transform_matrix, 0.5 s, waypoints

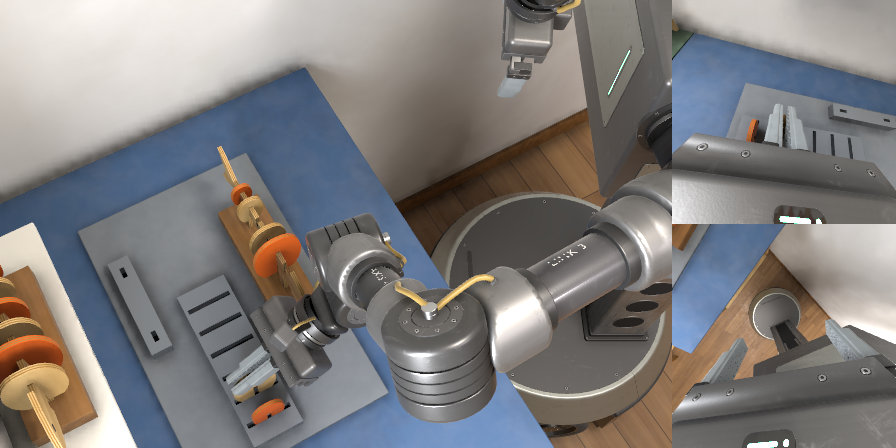R 275 62 388, 1 -23 -97, -9 -97 23, 110. L 610 396 101, 72 40 -57, 48 -88 0, 6. Base. Camera 495 737 1277, -1 -44 -90, -100 0 1
right matrix: 0.996 -0.093 0.009 0.275 -0.088 -0.968 -0.233 0.062 0.031 0.231 -0.972 0.388; gripper: 0.110
left matrix: 0.503 0.484 0.716 0.610 0.276 -0.875 0.397 0.396 0.819 -0.002 -0.574 0.101; gripper: 0.006
base: 0.000 0.000 0.000

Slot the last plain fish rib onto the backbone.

left matrix: 0.503 0.484 0.716 0.589 0.276 -0.875 0.398 0.325 0.819 -0.003 -0.574 0.221; gripper: 0.000
